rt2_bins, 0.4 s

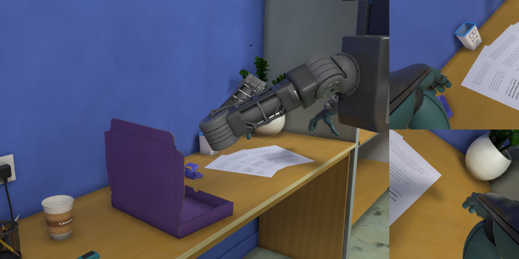R 575 -321 850, -8 -12 -99, 100 0 -8, 96, tips 16 -36 106, 21 129 107, 4 130 108, -13 131 104. L 487 223 939, -5 1 -100, -100 -8 5, 96, tips 15 18 119, 21 -113 120, 4 -114 121, -12 -116 117. Base. Camera -901 1185 1374, 85 -47 -24, -49 -87 -1

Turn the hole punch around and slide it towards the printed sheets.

0 176 168 100 122 120 119 1 128 128 128 128 128 128 128 128 128 128 128 128 149 199 123 128 116 147 0 128 128 128 128 128 128 128 128 128 128 128 128 128 128 128
